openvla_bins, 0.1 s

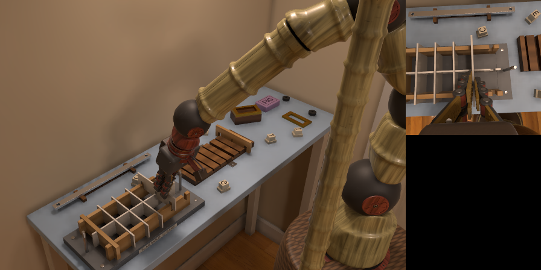R -102 139 1098, -29 62 73, 69 -40 61, 3. Camera 834, 2 -83 -56

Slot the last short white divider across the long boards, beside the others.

128 130 130 128 128 128 0
